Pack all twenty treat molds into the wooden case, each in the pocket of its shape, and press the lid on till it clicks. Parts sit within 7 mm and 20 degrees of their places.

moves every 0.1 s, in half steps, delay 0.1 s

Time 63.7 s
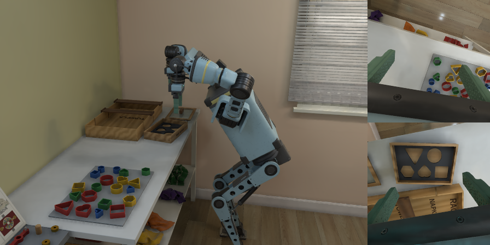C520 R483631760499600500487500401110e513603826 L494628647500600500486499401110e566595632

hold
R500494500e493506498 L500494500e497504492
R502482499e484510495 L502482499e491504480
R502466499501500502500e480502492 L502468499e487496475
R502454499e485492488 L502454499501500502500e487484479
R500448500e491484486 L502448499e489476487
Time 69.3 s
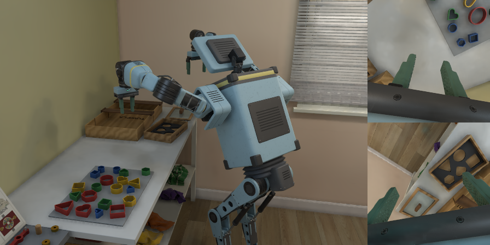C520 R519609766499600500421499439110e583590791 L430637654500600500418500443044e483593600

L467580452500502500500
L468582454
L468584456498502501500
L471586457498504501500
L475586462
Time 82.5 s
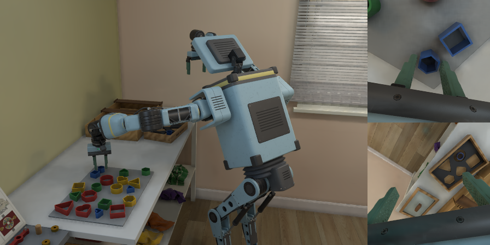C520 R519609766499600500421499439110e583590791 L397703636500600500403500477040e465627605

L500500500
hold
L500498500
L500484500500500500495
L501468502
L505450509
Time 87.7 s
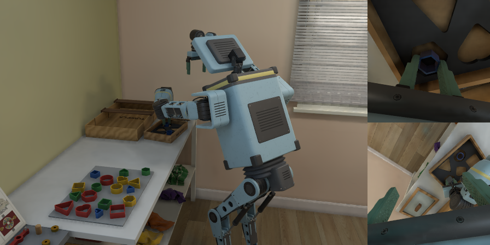C520 R519609766499600500421499439110e583590791 L471701792500600500421500439032e471650715

hold
hold
hold
L500492500
L500478500
L499462496500498500500
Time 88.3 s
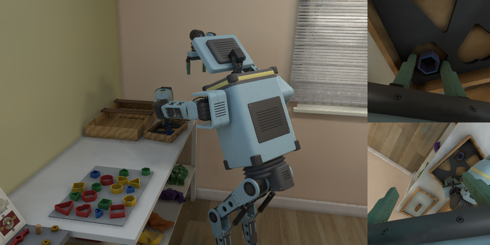C520 R519609766499600500421499439110e583590791 L471700792500600500421500439043e470650715

L496450489
L489448468500496500500
L478458436500494500500e449490443
L468474412500492500500e437496420
L465488402499492498500
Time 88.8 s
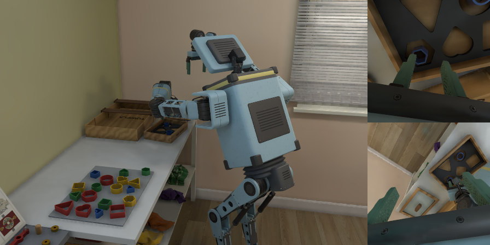C520 R519609766499600500421499439110e583590791 L469688785500600500423500436043e464646709

L466498399499494498500
L466500399497494499500
L465502396498492501500
L464500398500492500500
L462500399499494498500
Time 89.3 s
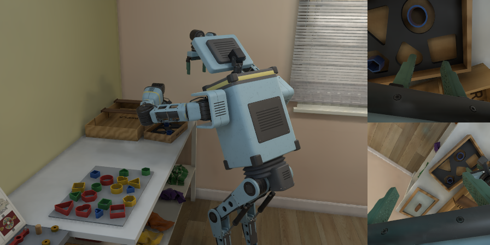C520 R519609766499600500421499439110e583590791 L460687757499600500428500431043e450649682

L460500400499494498500
L460502400497492499500e488484396
L461500401498492501500
L461500401500492500500
L459500402500492500500
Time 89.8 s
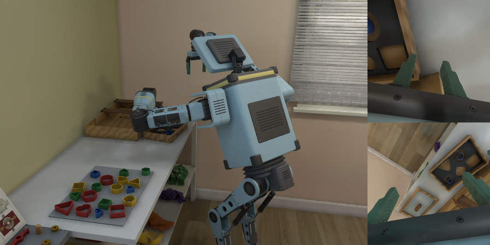C520 R519609766499600500421499439110e583590791 L449687729500600500432500426043e447646654

L457500403497494499500
L455500403499494498500
L455500403500492500500
L453500404500492500500
L451500405498494501500
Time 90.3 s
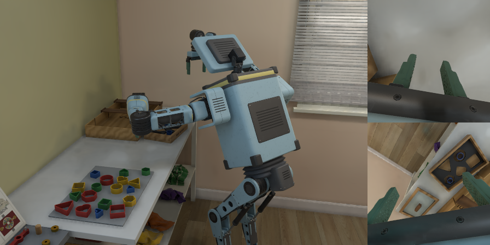C520 R519609766499600500421499439110e583590791 L438687702500600500438500422043e452639626

L449500405498492501500
L449500405500492500500
L447500406500492500500
L448500408500494500500e532472458
L445500406500494500500e532478462
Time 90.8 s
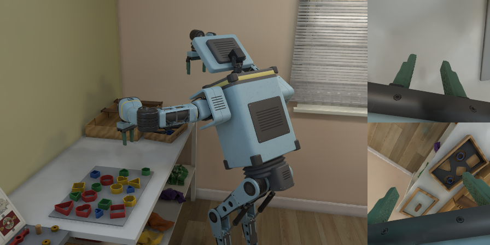C520 R519609766499600500421499439110e583590791 L424687676500600500443500417043e462628609

L446500408498492501500e526484470
L447500410498492501500e520486478
L444500407500492500500e516488484
L444502407500494500500e509492490
L442504410499494503500e506498494
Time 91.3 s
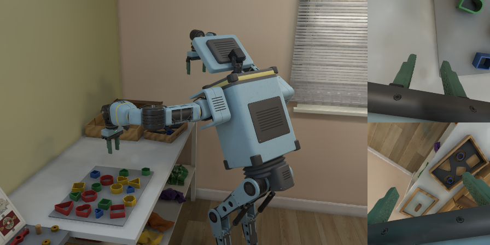C520 R519609766499600500421499439110e583591791 L410687650501600500449501414043e468623601

L443510412499492503500
L447520417498492501500
L456530430498494501500
L468534449500494500500
L482532472500494500500
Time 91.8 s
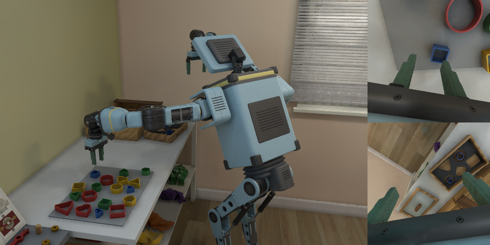C520 R519609766499600500421499439110e583590791 L395691627500600500455500411043e467624602

L492524490
L497512499
hold
hold
L502508499
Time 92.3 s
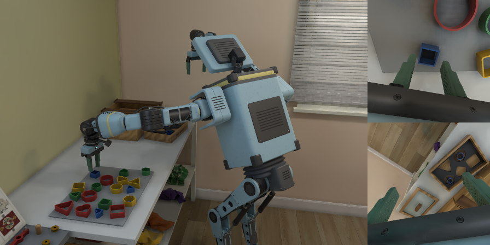C520 R519609766499600500421499439110e583590791 L393696623500600500457500410043e466626604

L502518499
L500522500
L500522500
L500520500
L501516502
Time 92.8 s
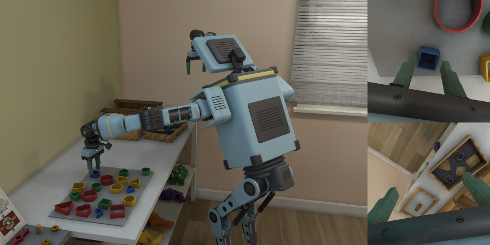C520 R519609766499600500421499439110e583590791 L393701623500600500457500410043e465627604

hold
hold
hold
L500500500500500500486
hold
hold
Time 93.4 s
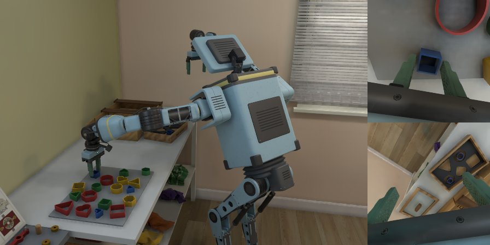C520 R519609766499600500421499439110e583590791 L393703623500600500457500410042e465627605

hold
L500492500
L500478500500500500495
L501458504
L508442510
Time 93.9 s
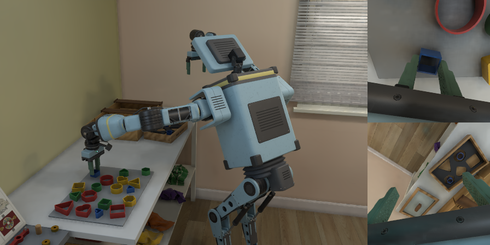C520 R519609766499600500421500439110e583590791 L393700623500600500457500410033e465627604

L520442529
L540454556
L553470577500498500500
L561484587e509498490
L562494591
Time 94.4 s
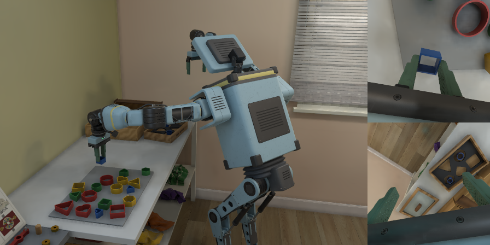C520 R519609766499600500421500439110e583590791 L401688634499600500458499409033e469622601

L560498592
L560500590
L559502594502498499500
L556502593
L555502595
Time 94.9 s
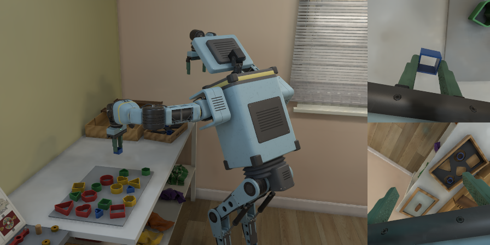C520 R519609766499600500421500439110e583590791 L417687660499600500459500409033e468624602

L553500596
L551500597499498498500
L549500597
L546500599
L546500599e462538576
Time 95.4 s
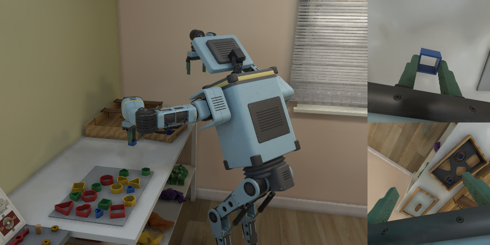C520 R519609766499600500421500439110e583591791 L431687686500600499460499408033e458633615

L544500601e465534584
L540500600
L540502600502498499500
L536500602
L537500604
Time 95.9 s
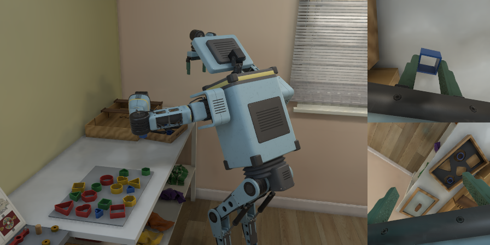C520 R519609766499600500421500439110e583591791 L443687714500600500460500408033e448643638

L535502604
L534504602
L531508597501498502500
L528512590
L524516570
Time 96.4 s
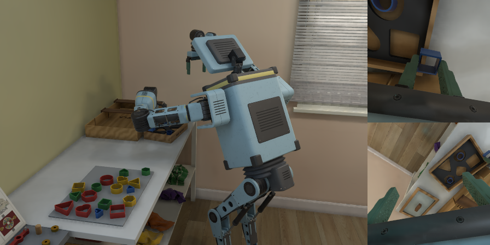C520 R519609766499600500421500439110e583590791 L452688742500600500461500408033e447649667

L515520544e511506539
L505518521e506500517
hold
hold
hold
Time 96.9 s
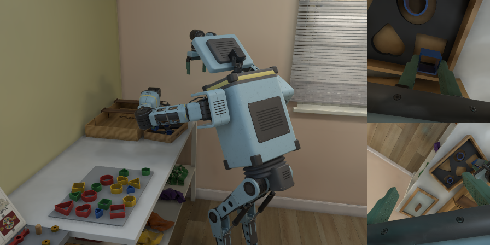C520 R519609766499600500421499439110e583590791 L455692754500600500462500408033e450651678

hold
L502506499499498498500
L504514499
L502522499500498500500
L500528500
L500530500
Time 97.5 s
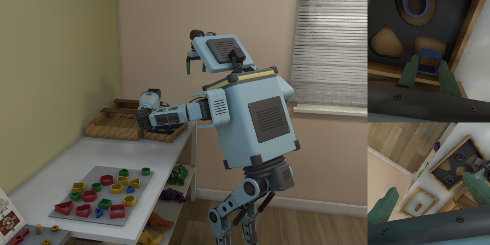C520 R519609766499600500421499439110e583590791 L455695754500600500463500407033e450652678

L500528500
L500520500
L500512500
L500506500
hold
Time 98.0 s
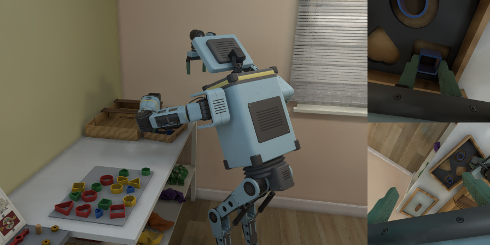C520 R519609766499600500421499439110e583590791 L455701754500600500463500407033e451655677

hold
L500500500498500501510
L500500500498500501507
L500500500500500500500
hold
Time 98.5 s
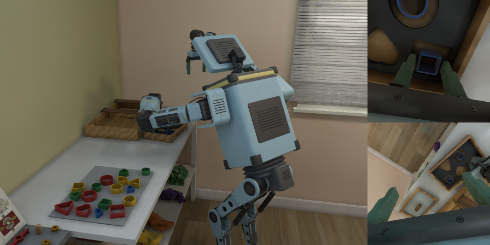C520 R519609766499600500421499439110e583590791 L455701754500600499463499407042e451655678

L500492500
L500478500
L501462496
L500448487500502500500
L496448463
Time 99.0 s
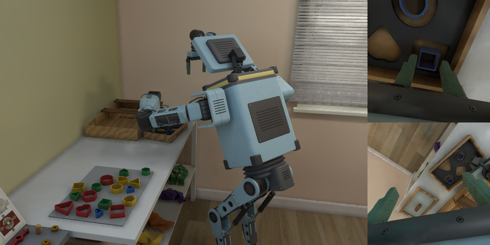C520 R519609766499600500421499439110e583590791 L455696753500600500463500407040e450653677

L492460431500504500500
L487474405500504500500
L488486394499504498500e487482393
L489496392499506498500e494476388
L489500392500506500500
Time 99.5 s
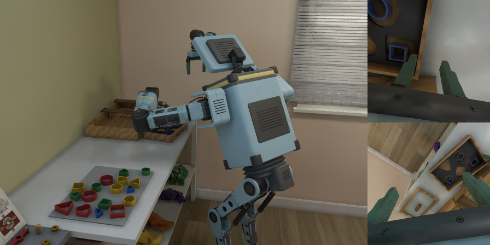C520 R519609766499600500421499439110e583590791 L453687734500600500460500408040e447648659

L490500394500504500500
L489500392499504498500
L487500393499506498500
L487500393
L490500394498504501500
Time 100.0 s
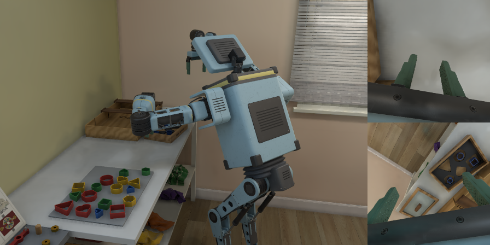C520 R519609766499600500421499439110e583590791 L451687704500600500455500411040e452639627

L489498392498506501500
L487500393
L487500393499504498500e575436416
L487498393500506500500e579448427
L487498393500504500500
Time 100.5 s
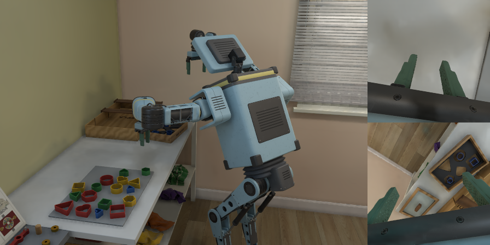C520 R519609766499600500421499439110e583591791 L448687674500600500451500413040e469622601

L489500392500504500500
L489500392500506500500
L487500393
L487500393498504501500e570480470
L489500392498506501500e567490473
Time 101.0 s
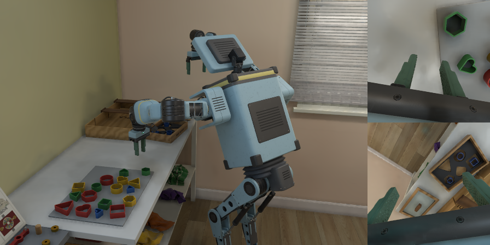C520 R519609766499600500421499439110e583590791 L445687644500600501447500415040e492610587

L488498390500506500500e559492480
L488498390500506500500e553494482
L489502392e544500485
L488506394498504501500e534506489
L487510393498506501500e527510491
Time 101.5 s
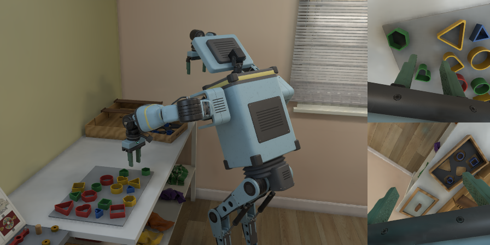C520 R519609766499600500421499439110e583590791 L443687614500600501444501417040e508608581

L490516402498506501500e516514492
L492528414498504501500
L494534437498504501500
L495534466
L498524488500502500500
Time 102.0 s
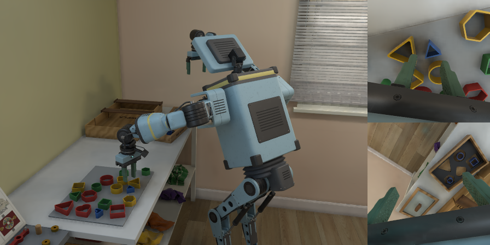C520 R519609766499600500421499439110e583590791 L441693590500600500440500420040e512612579

L499510498
hold
hold
hold
L500510500
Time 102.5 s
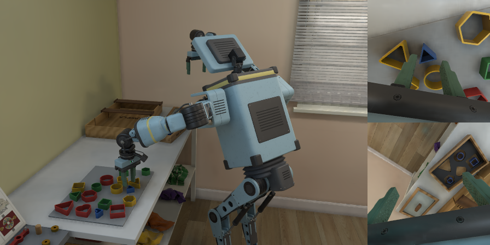C520 R519609766499600500421499439110e583590791 L440696588500600500439500421040e511613579

L500520500500502500500
L500526500
L500526500
L500520500
L500514500
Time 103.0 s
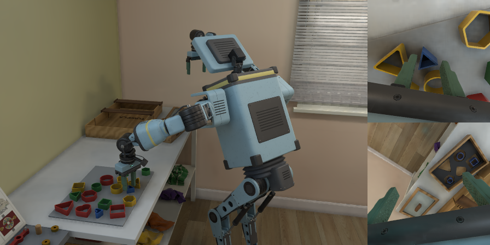C520 R519609766499600500421499439110e583590791 L440702588500600500438500421040e510615579

L500508500
hold
hold
L500500500500500500485
hold
hold
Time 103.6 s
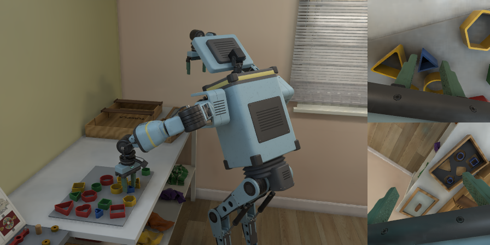C520 R519609766499600500421499439110e583590791 L440703588500600500438500421034e509616579

hold
L500496500
L500484500500500500494
L500470500
L502450506500498500500
